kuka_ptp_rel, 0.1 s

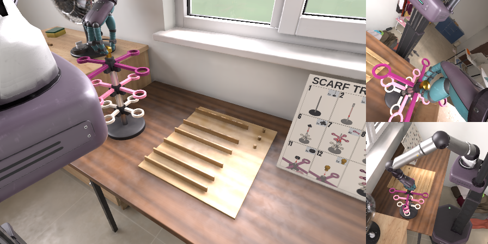R joints -54 58 -20 71 -149 -91 13, 374 346 324, 0 0 -100, -97 -25 0, 21, tips 15 26 124, 24 61 125, 7 63 125, -10 40 59, -21 40 53. Torso joints 892. Base. Camera 51 -325 563, 55 57 -61, 70 -71 -3

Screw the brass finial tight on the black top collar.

PTP_REL {A1 0.65, A2 -0.61, A3 -0.33, A4 1.40, A5 2.86, A6 1.39, A7 3.30}
GRIP(6.6)
